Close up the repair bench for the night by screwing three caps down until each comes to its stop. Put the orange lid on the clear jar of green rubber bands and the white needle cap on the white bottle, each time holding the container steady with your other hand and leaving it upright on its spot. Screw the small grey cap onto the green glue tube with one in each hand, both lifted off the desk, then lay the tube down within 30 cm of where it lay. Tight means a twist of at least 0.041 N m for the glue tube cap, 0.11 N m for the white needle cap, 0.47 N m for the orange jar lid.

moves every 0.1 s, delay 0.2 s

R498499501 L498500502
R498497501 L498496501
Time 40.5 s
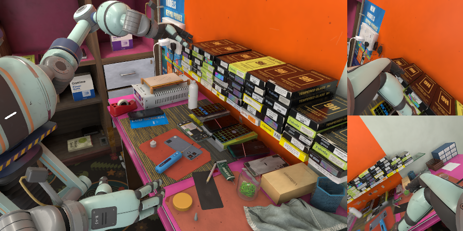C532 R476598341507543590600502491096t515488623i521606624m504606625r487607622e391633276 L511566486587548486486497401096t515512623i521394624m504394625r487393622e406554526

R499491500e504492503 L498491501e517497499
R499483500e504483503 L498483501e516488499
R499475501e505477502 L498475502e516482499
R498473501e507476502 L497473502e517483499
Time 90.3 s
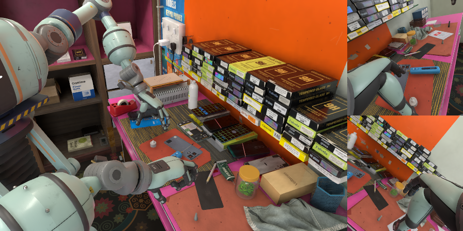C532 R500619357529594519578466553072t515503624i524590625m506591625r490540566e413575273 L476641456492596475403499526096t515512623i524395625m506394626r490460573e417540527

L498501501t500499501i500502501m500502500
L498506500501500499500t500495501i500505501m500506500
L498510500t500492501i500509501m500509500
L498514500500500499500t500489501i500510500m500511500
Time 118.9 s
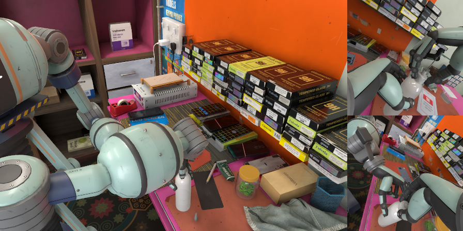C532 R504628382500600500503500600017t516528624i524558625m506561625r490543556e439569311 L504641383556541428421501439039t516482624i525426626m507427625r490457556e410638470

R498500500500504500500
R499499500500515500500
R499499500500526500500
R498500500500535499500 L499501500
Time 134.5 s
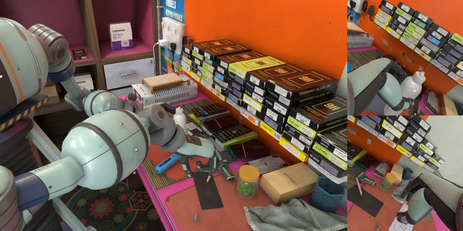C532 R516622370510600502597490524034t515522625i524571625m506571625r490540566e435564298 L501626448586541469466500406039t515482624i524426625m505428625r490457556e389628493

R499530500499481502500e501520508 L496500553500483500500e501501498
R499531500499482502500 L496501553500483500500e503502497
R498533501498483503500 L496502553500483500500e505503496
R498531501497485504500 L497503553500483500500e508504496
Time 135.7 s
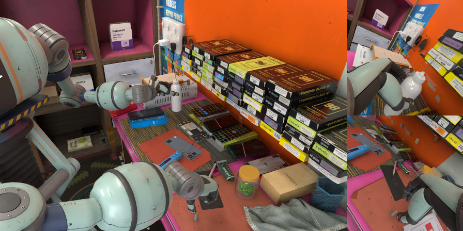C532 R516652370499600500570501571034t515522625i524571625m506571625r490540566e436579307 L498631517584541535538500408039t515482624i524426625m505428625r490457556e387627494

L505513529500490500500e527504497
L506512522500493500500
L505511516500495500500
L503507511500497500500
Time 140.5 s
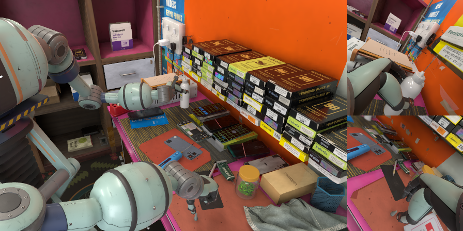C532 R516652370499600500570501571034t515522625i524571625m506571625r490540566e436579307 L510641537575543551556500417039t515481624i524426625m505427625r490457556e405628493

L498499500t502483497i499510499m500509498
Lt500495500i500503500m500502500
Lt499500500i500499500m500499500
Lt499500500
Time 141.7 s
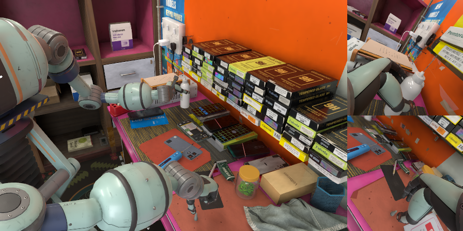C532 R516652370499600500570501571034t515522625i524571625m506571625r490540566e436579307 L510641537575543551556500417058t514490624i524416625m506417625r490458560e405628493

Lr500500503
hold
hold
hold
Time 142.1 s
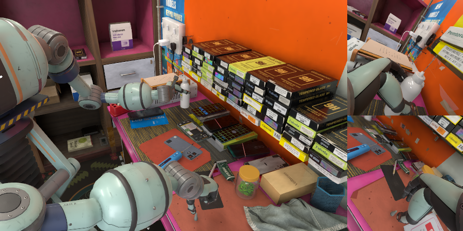C532 R516652370499600500570501571034t515522625i524571625m506571625r490540566e436579307 L510641537575543551556500417060t515490624i524415625m507415625r490460566e405628493

L497499500
L492497496
L484494489
L474489481
L469487474500502501500e482503497
L477489466500508503500e484500500
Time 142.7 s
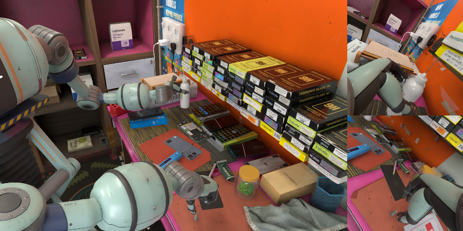C532 R516652370499600500570501571034t515522625i524571625m506571625r490540566e436579307 L505639534575543551556500417060t515490624i524415625m507415625r490460566e399629492

L489493461499514505500e490499502
L499496459499516506500e498498502
L504497460499517506500e504498504
L506498461499518506500e507497505
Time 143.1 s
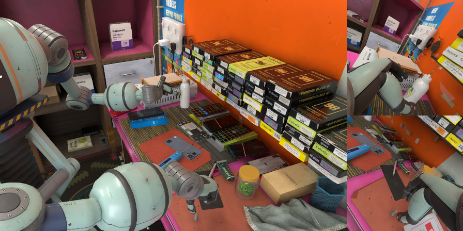C532 R516652370499600500570501571034t515522625i524571625m506571625r490540566e436579307 L498635519579547540544502410060t515491624i524415625m507415625r490460566e390628493

L505499461499518507500e509497505
L506497462499518507500e513497505
L506498462499518506500e516497505
L507499461499518506500e518498505
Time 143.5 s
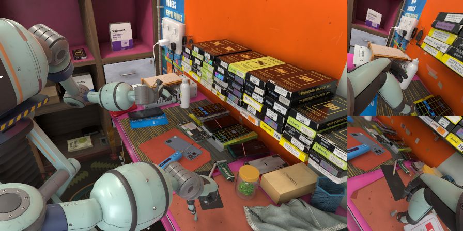C532 R516652370499600500570501571034t515522625i524571625m506571625r490540566e436579307 L501635501581555519520504402060t515491624i524415625m507415625r490460566e390626496

L508499462500518507500e522497505
L510500463500518507500e525497504
L511501463501518507500e528498503
L512502463501518506500e531498501
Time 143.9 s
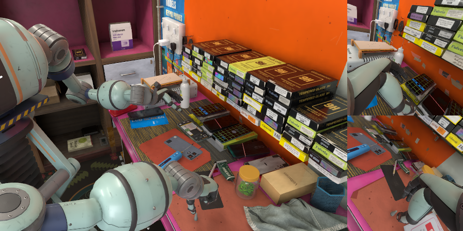C532 R516652370499600500570501571034t515522625i524571625m506571625r490540566e436579307 L505635484577563498494505400060t515491624i524415625m507415625r490460566e394624499

L513503464502517506500e533498500
L515504465502517507500
L516505465502518507500
L518505466503518506500
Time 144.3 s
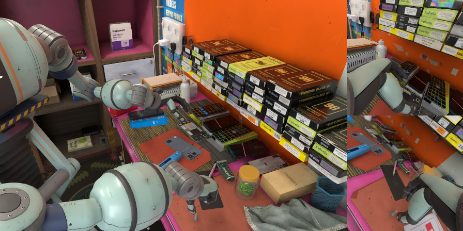C532 R516652370499600500570501571034t515522625i524571625m506571625r490540566e436579307 L511637467568571482469505405060t515491624i524415625m507415625r490460566e403622501

L518506467504517506500e539497493
L520507467504517506500
L521508468504517506500
L522509468504518506500
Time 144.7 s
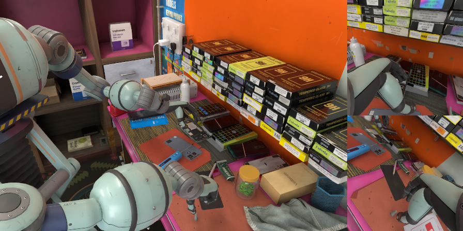C532 R516652370499600500570501571034t515522625i524571625m506571625r490540566e436579307 L518640452555578470446506416060t515491624i524415625m507415625r490460566e416620500

L523509468505517506500
L523510468506517506500
L524510468506517505500e539496476
L524510469505517505500
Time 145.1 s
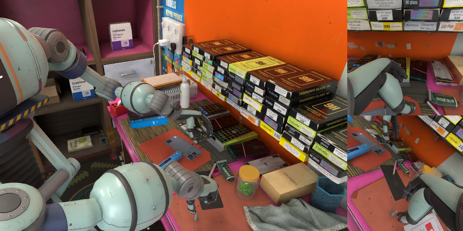C532 R516652370499600500570501571034t515522625i524571625m506571625r490540566e436579307 L528644438539585464426506433060t515491624i524415625m507415625r490460566e429619494

L524510469505517505500
L522510470505516505500
L521509472505515505500
L517507476504512504500
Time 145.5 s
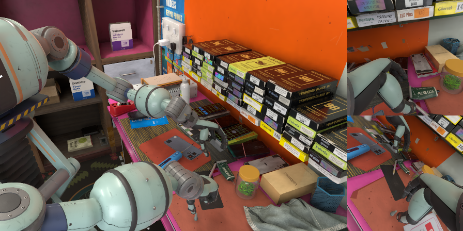C532 R516652370499600500570501571034t515522625i524571625m506571625r490540566e436579307 L538649425523590464411504454060t515491624i524415625m507415625r490460566e442617486

L514505481503510503500
L509504486502507502500
L506502492502505501500
L502501496
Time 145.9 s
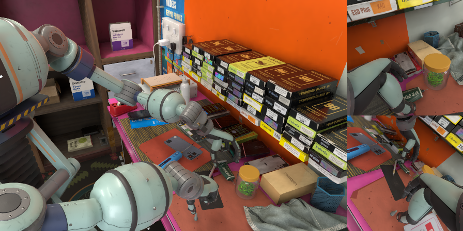C532 R516652370499600500570501571034t515522625i524571625m506571625r490540566e436579307 L546653415511593466405501470060t515491624i524415625m507415625r490460566e450615478

hold
hold
hold
Lt500501501i500499501m500502500
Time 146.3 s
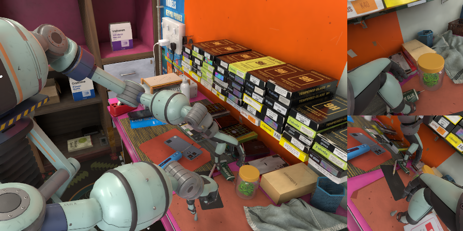C532 R516652370499600500570501571034t515522625i524571625m506571625r490540566e436579307 L547654413510594467404500473060t515491624i524415625m507415625r490460566e451615476

Lt500506501i498493501m499513496
Lt500513501i495486501m498530480
Lt500518499i493483499m499535462
Lt500516498i494487497m501527460
Li496493498m501512473
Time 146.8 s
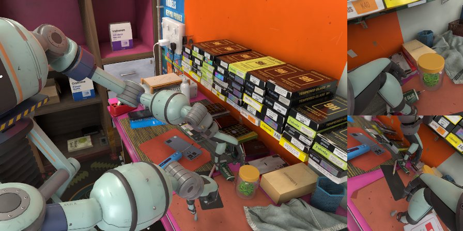C532 R516652370499600500570501571034t515522625i524571625m506571625r490540566e436579307 L547654413510594467404501473065t515503625i520401626m505445606r490460566e451615476

hold
Li499497499m500501493
Rt500501500 Li499503501
Rt500504500i500496500m500497500 Lt500497501i499508502
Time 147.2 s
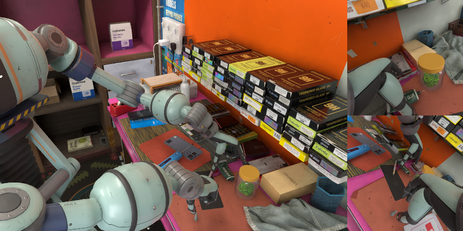C532 R516652370499600500570501571034t515522625i524571625m506571625r490540566e436579307 L547654413510594467404501473071t515512623i516395624m506456578r490460566e451615476

Rt500505500i500495500m500496500 L498501500t500493501i500511501
Rt500505500i500495500m500496500 L498502500t500490501i500511500m500500499
Rt500502500i500499500m499500500 L498503500t500489501i500510495
Rt501508498i499496499m500497499r500500499 L499503500t500490499i500510490
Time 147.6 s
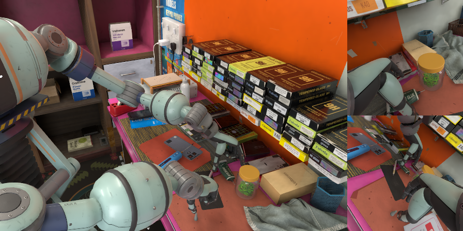C532 R516652370499600500570501571026t515526625i524567625m506568625r490540566e436579307 L547654413510594467404501473059t515506624i515406625m506457575r490460566e451615476

Rt500501500i500499500m500499500r500499500 L499504500t500491495i500510486
Rt500503499i500498500r500499500 L498504500t500489488i501509487
Rt500507498i500496499m500497499r500500498 L498504500t500489484i500504493
Rt500498500i500501500m500499500r500501500 L498504500t500495491i501503496
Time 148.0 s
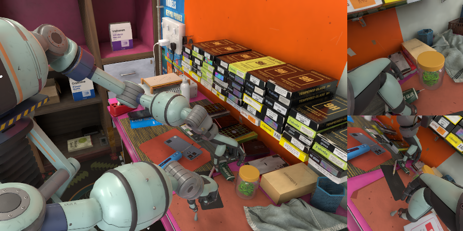C532 R516652370499600500570501571020t515530624i524565625m506566625r490540566e436579307 L547656413510594467404501473039t516492620i515420611m506457574r490460566e451616476

L498504500t500496493
Ri500503501m500501501 L499504500t499499500i500501500
Rr500500501 L499503500t500493498i500505498m500500498r500500498
L498502500t501499498i499500500m501500500r500500501
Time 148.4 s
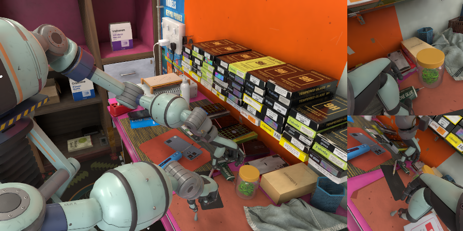C532 R516652370499600500570501571021t515529624i524565625m506565625r490541566e436579307 L547658413510594467404500473030t516485609i516423608m506457574r490460566e451616475

L498502500t500498499i500502499r499500500
R496502500 L499502500t501501499i500497501m500500501r500500501
R495507499500500499500 L499502500
R494511499
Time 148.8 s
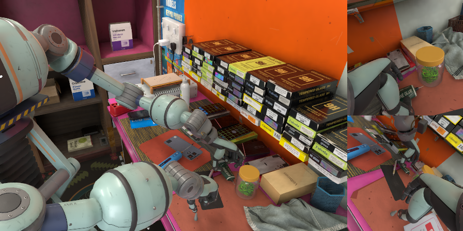C532 R516652370499600500570501571022t515528624i524566625m506566625r490540566e436579307 L547659413510594467404500473026t516483608i516425607m507457574r490460566e450617475

R494512499 L498501501
R495511500 L498503501
R496510500 L498507501
R497508500 L499509500
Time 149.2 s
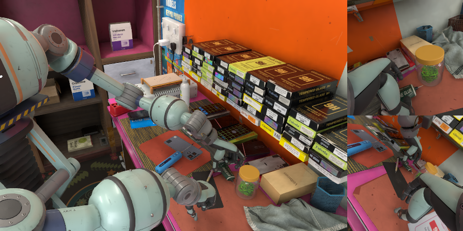C532 R515658369500600500570500571022t515528624i524566625m506566625r490540566e434582307 L547661413510594467404501473028t516483607i516423608m506457574r490460566e450617475

R497507500 L499510500
R497507501 L498510500
R497507501 L498509501
R497504501 L498506501
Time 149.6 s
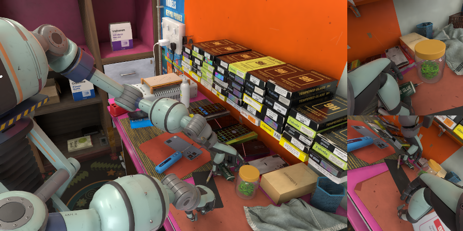C532 R515662369499600500570500571022t515528624i524566625m506566625r490540566e434585308 L547665412510594467404500473028t516483607i516423608m506457574r490460566e449618473

hold
hold
hold
hold
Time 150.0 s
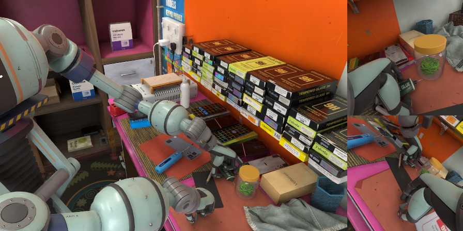C532 R515663369500600500570500571022t515528624i524566625m506566625r490540566e434586309 L547667413510594467404501473028t516483607i516423608m506457574r490460566e449619473

R497499501 L499500501
hold
R497500501
L499499500
R496500500
L498500500
hold
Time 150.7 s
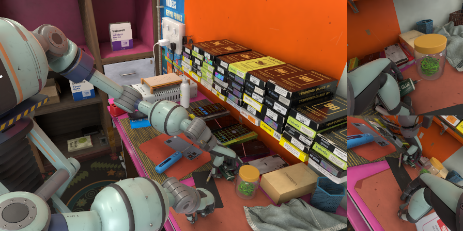C532 R515664369500600500570500571022t515528624i524565625m506566625r490540566e434586309 L547667413510594467404500473028t516483607i516423608m506457574r490460566e449619473

hold
L499499500
L499500500
hold
Lt499500500
Lt498500500
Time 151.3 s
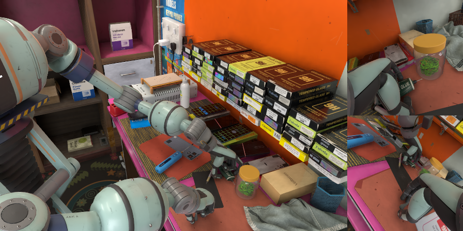C532 R515664369500600501570500571022t515528624i524566625m506566625r490540566e434587309 L547668412510594467404501473028t516483607i516423608m506457574r490460566e449619472

hold
Rt500501500i500498500m500498500 Lt500497500i500502500
R497498500t500504500i500495500m500496500 L499499501t501494500i500505500
Rm500496500 Li500505500
Ri500494499m500495500 Li501505500
Rt500503500i500494499m500495500 Li500501500
Ri500495500m500495500 Lt500503499i500501499
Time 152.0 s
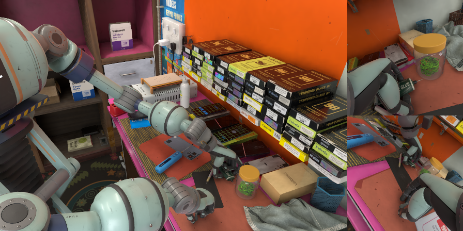C532 R515664369500600500570500571014t515532624i524561626m506561625r490540566e434586309 L547668412510594467404500473020t517478607i517427608m506457574r490460566e449619472

R497497501t500503500i500496500m500495500 Lt500502499i500502499m500500498r500500498
Rt500503500i500496500m500495500 Lt500500499i501503499m500500497r500500497
Rt499503500i500495500m500495500
Rt499503500m500495500 Li500502500m500500497r500499498
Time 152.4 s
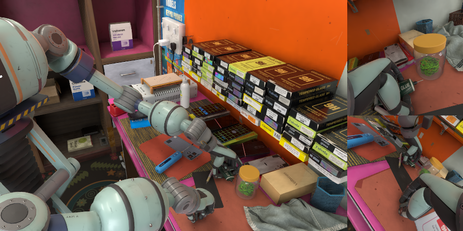C532 R515664369500600500570500571005t516535624i524555625m506555625r490540566e434586309 L547668412510594467404500473021t517479606i517429607m506457572r490460564e449619472

Rt500501500i499500500m500499500 Li500502500
Rt501503499i499500499m500500499r500500498 Lt500499500
Rt501505499i499498499m500499499r500500497 Li500503500r500500499
Ri500497499
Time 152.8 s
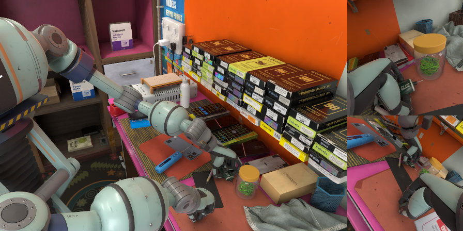C532 R515663369500600500570500571003t515535624i523554625m506552625r490540566e434586309 L547668412510594467404501473020t517479606i517430608m506456570r490459562e449619472

Ri500496499m500498500r500500497
Rt500503499
hold
hold
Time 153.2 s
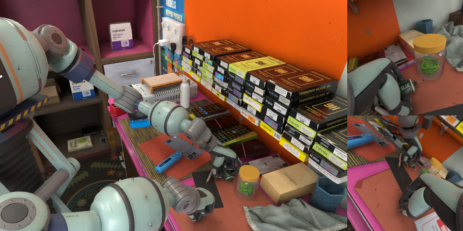C532 R515663369500600500570500571001t515537624i524553625m506551625r490541562e434586309 L547668412510594467404501473020t517478607i517430608m506457570r490459562e449619472

R496492500499500499500 L497495501
R495485501499499498500 L496491501
R493482501498495496500 L494485501500501500500
R490483501496490493500 L490480500500503500500t500498500
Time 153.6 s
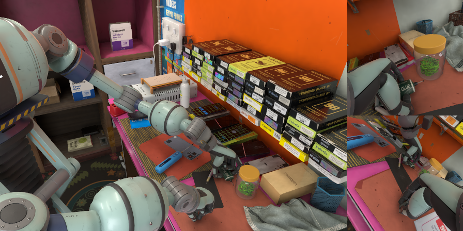C532 R515661369501600500570500572000t515537624i524553625m506551625r490541562e434585307 L546666412510594467404501473019t517478607i517431608m506457570r490459562e449619473

R487484501494487491500t501503500 L486472497499507501500
R486483501494486490500 L482468494499511501500
R485483501494485490500 L483471491498514502500
R485483501493485490500 L484479489497515504500
